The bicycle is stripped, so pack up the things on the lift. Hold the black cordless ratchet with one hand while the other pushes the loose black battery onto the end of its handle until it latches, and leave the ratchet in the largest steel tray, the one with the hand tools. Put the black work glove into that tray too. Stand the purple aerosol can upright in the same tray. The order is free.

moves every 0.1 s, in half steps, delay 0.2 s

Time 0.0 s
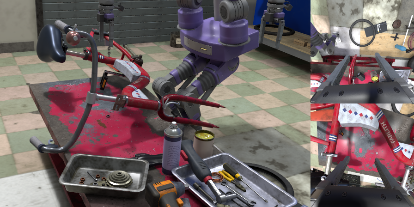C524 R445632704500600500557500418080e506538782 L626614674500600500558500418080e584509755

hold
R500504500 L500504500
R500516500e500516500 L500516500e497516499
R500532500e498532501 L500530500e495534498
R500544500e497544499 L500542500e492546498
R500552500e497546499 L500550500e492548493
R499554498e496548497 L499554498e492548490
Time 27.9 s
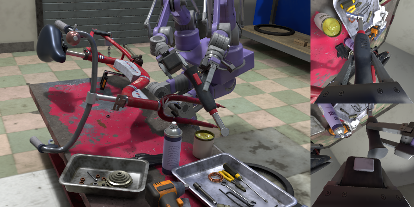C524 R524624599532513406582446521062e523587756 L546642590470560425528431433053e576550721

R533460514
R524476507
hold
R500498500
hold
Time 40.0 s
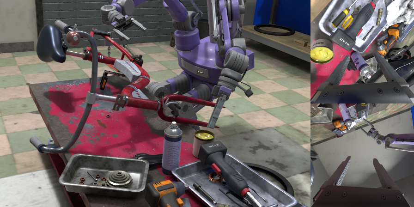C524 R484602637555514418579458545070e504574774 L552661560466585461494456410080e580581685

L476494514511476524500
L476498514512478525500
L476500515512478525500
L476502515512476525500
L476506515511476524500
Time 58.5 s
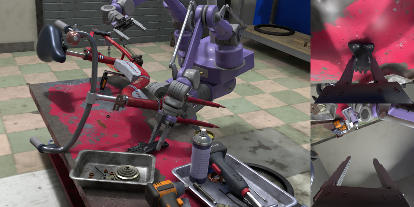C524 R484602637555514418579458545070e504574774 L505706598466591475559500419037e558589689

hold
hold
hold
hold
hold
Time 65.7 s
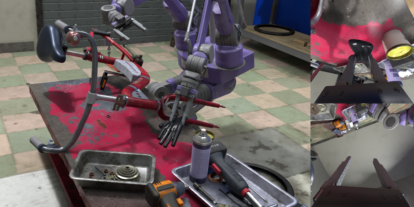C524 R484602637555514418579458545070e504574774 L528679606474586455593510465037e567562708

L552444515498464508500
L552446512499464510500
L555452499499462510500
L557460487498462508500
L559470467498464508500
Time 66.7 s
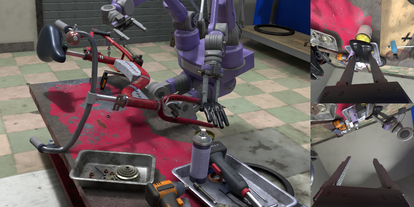C524 R484602637555514418579458545070e504574774 L559657600496582442591526531037e575551720

L546524401497478504500
L544524402497480504500
L544524402498480505500
L544524402498480505500
L543530405498480505500
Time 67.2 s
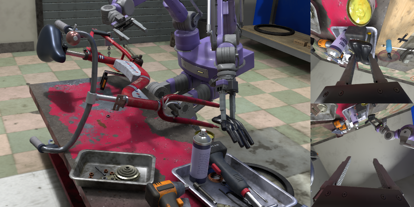C524 R484602637555514418579458545070e504574774 L572662573505581442581531550037e576564700

L539536410497482504500
L532544425499486503500
L521550443499490503500
L513556458498494501500
L510560469498496501500
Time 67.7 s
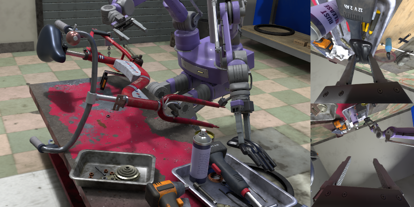C524 R484602637555514418579458545070e504574775 L584671549511581443570535563037e581586682

L504562477
L500562484
L500556488
L500546491
L498526497
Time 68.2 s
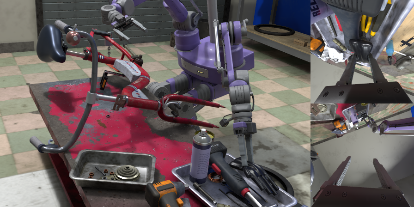C524 R484602637555514418579458545070e504574774 L586688540512581443567536565037e584605675

L499510498
L500502500
hold
hold
hold
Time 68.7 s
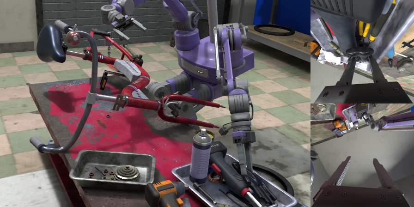C524 R484602637555514418579458545070e504574774 L586694539512581443567536565037e584611673

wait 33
L500498500500500500540
L500494500500500500540
L499494498500500500540
L499494498500500500532
L500496500
L501494502
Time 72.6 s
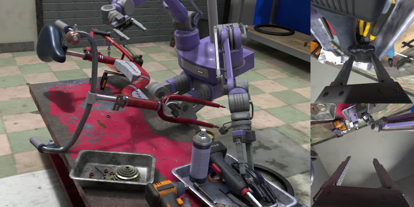C524 R484602637555514418579458545070e504574774 L586693539512581443567536565053e584610673

L499480507
L497460515
L496444523
L498436526
L502432529
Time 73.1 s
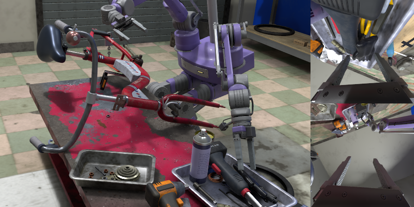C524 R484602637555514418579458545070e504574774 L586688541512581442567536565078e583604675

L507428533
L512422539
L517420543
L517430539
L513444532
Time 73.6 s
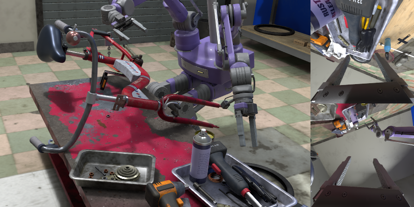C524 R484602637555514418579458545070e504574774 L587669549512581442567536565078e582584683

L507470517
L503490505
hold
hold
L467512507496512500460
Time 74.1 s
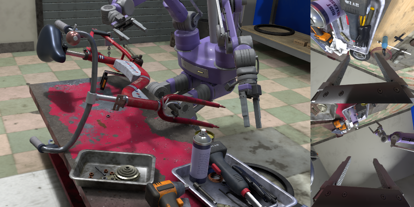C524 R484602637555514418579458545070e504574774 L589657556512581443567536565078e582573690

L433522514492524502460
L412528519490530503460
L406530520490534503460
L402532522489536504463
L402532525489534504500
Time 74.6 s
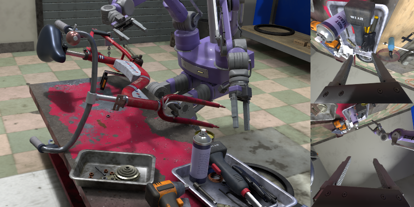C524 R484602637555514418579458545070e504574774 L580660558505579438574539555058e579571692

L402532525489534504500
L403530524491536505500
L403530524491536505500
L402532525489536504500
L402530525489536504500
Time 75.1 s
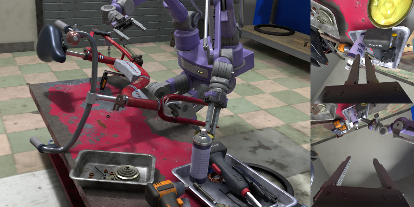C524 R484602637555514418579458545070e504574774 L551669565478571433586546521014e574572693

L403530526489536504500
L403530526489536504500
L403532526489536504500
L404532528490534503500
L409536525490532503500
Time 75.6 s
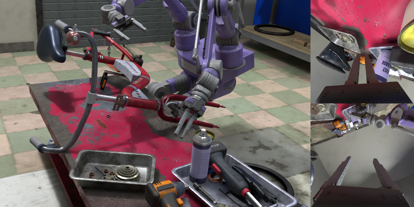C524 R484602637555514418579458545070e504574774 L524678572454562437586550486014e568579690

L427548517493526504500
L449560508495518503500
L470564499497510502500
L483562491
L488544482
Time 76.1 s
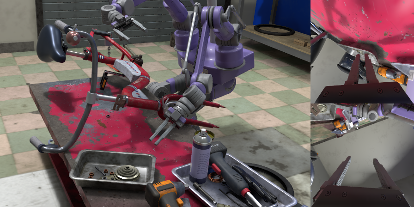C524 R484602637555514418579458545070e504574774 L502690577437556446577550461014e563592685

L483524477
L479508475
L478502473
L480500472
L478500473
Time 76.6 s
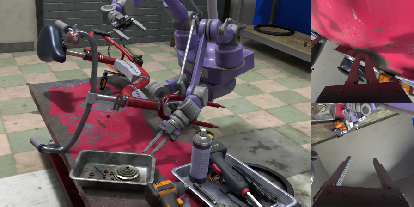C524 R484602637555514418579458545070e504574774 L497700572436556447577550460014e562604682

L478498473
L484496479
L508486507500500500500
L530468538
L534438541
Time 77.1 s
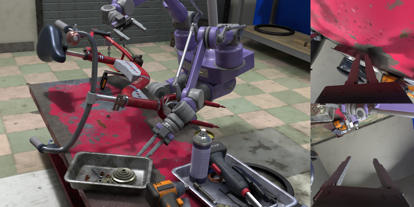C524 R484602637555514418579458545070e504574774 L492700565436556447577550460014e561612680

L524414530500500500540
L517402523500500500540
L512402518500500500540
L512414514500500500540
L510434510500500500534
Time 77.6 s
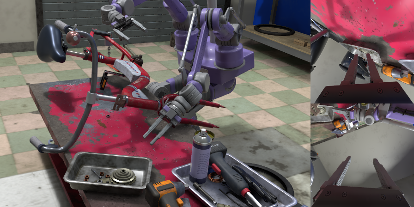C524 R484602637555514418579458545070e504574774 L498682573436556447577550460032e563589687

L505462504
hold
L498500501
hold
hold
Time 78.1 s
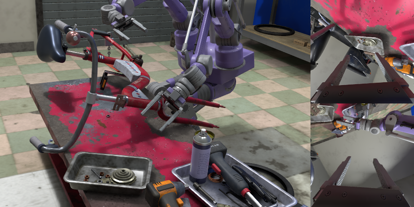C524 R484602637555514418579458545070e504574774 L500667575436556447577550460080e565579692

hold
hold
hold
hold
hold
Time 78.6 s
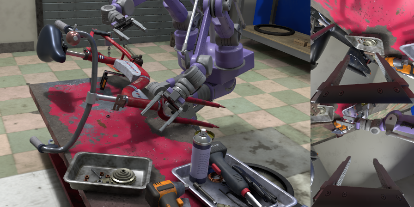C524 R484602637555514418579458545070e504574774 L500667576436556447577550460080e565579692

hold
hold
hold
hold
hold
